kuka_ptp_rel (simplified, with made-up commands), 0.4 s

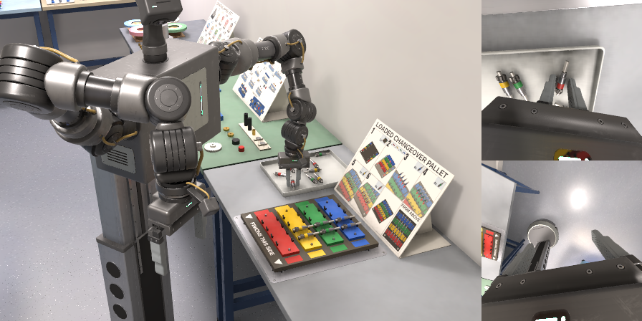R joints -26 135 29 107 -72 36 134, 452 -446 462, 0 0 -100, 0 -100 0, 110. L joints 59 84 -120 114 -32 -24 -128, 212 519 18, 0 0 -100, -82 -57 0, 24. Torso joints 931. Base. Camera 977 -1086 1107, -46 74 -49, 85 52 -1

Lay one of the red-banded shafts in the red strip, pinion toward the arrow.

R: PTP_REL {A1 0.06, A2 -0.06, A3 -0.03, A4 0.04, A5 -0.02, A6 -0.02, A7 -0.03}
L: PTP_REL {A1 -0.01, A2 0.03, A3 0.00, A4 0.07, A5 0.01, A6 -0.06, A7 0.01}
L: GRIP(6.7)
